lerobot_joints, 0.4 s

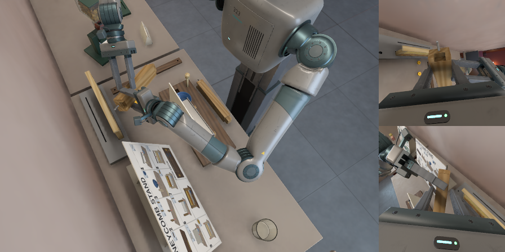R joints 84 67 -84 127 -92 47 30, 562 -192 401, 35 61 -71, 56 -74 -36, 54. L joints 50 16 -52 109 -115 59 71, 583 -164 375, 18 -87 -47, -8 -49 87, 54. Torso joints 926. Base. Camera 728 370 1178, -28 -32 -91, -76 65 1
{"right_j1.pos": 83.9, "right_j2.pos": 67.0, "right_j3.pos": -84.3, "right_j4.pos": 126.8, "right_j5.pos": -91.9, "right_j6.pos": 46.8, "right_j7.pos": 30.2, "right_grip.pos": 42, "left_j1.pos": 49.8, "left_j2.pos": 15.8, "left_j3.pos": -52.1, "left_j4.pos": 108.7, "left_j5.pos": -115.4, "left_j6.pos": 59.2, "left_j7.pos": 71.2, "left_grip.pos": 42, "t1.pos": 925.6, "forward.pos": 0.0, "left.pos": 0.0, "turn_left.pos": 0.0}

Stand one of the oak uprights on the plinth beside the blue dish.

{"right_j1.pos": 85.7, "right_j2.pos": 70.8, "right_j3.pos": -82.1, "right_j4.pos": 128.0, "right_j5.pos": -86.4, "right_j6.pos": 49.0, "right_j7.pos": 26.7, "right_grip.pos": 42, "left_j1.pos": 49.7, "left_j2.pos": 15.9, "left_j3.pos": -51.9, "left_j4.pos": 108.5, "left_j5.pos": -115.0, "left_j6.pos": 59.0, "left_j7.pos": 71.0, "left_grip.pos": 34, "t1.pos": 925.6, "forward.pos": 0.0, "left.pos": 0.0, "turn_left.pos": 0.0}
